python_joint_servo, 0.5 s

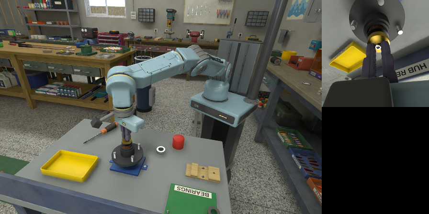R joints -14 68 -37 39 6 95 136, 767 44 138, 0 0 -100, -11 99 0, 9. Torso joints 578. Camera 1024 470 505, -63 -63 -46, -72 70 3
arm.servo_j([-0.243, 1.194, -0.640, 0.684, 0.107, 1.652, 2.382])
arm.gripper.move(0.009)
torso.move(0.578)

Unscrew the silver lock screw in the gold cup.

arm.servo_j([-0.195, 1.176, -0.461, 0.661, -0.052, 1.625, 1.569])
arm.gripper.move(0.000)
